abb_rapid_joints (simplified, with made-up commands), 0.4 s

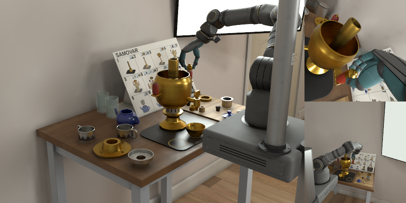R joints -99 -55 -105 89 -23 56 -59, 498 -158 236, -1 0 -100, 69 72 -1, 18, tips 12 25 104, 20 55 105, 5 55 104. Torso joints 565. Base. Camera -581 1220 730, 64 -68 -35, -73 -68 -1
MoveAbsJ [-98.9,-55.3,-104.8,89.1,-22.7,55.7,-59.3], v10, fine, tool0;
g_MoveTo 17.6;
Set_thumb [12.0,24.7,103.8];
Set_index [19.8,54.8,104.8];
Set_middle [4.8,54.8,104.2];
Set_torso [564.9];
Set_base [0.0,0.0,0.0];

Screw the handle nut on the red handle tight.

MoveAbsJ [-103.3,-23.1,-121.7,111.0,-17.3,22.1,-7.8], v400, fine, tool0;
g_MoveTo 2.1;
Set_thumb [14.1,39.6,99.8];
Set_index [18.8,46.9,102.9];
Set_middle [4.7,49.4,102.2];
Set_base [0.0,-0.1,0.0];
